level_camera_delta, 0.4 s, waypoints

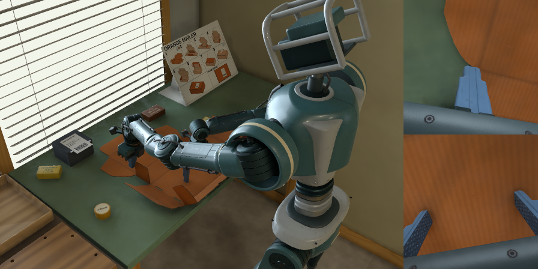R -23 1149 1309, -7 100 5, 62 0 79, 109. L -266 1103 1297, -14 99 10, 62 0 79, 0. Base. Camera 1165, 0 60 80, 100 0 0

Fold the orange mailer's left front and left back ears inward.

R504515501501499498501 L517488487500500500501 B500500500
